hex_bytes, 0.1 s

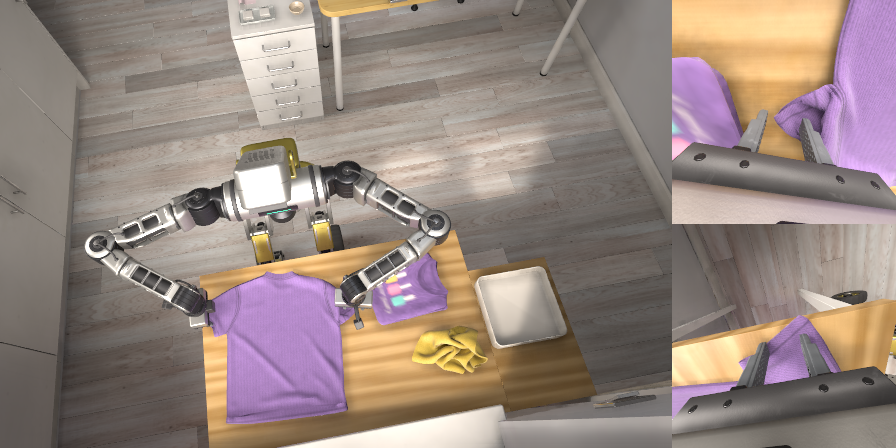R -468 1444 324, 1 100 0, -19 0 98, 44. L -3 1440 350, 0 100 1, -100 0 7, 45. Base. Camera 1459, -4 91 40, 100 4 0

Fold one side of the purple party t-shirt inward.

8008008008008008009A57FD7FF804800800800972800800800
